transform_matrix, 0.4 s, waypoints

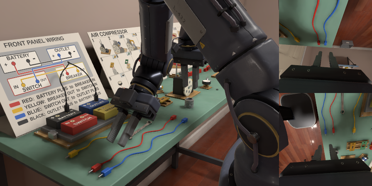R 386 -178 129, 0 -15 -99, 100 -3 0, 24. L 398 177 76, 2 71 -71, -100 3 0, 24. Base. Camera 16 619 374, 56 -77 -30, -81 -58 0
right matrix: 0.027 1.000 -0.004 0.386 0.989 -0.027 -0.147 -0.178 -0.147 0.000 -0.989 0.129; gripper: 0.024
left matrix: -0.021 -1.000 0.021 0.398 -0.706 0.030 0.708 0.177 -0.708 0.000 -0.706 0.076; gripper: 0.024
base: 0.000 0.000 0.000

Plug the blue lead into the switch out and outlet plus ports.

right matrix: 0.027 1.000 -0.004 0.386 0.989 -0.027 -0.147 -0.178 -0.147 0.000 -0.989 0.130
left matrix: -0.021 -1.000 0.021 0.400 -0.706 0.030 0.708 0.199 -0.708 0.000 -0.706 0.043; gripper: 0.021
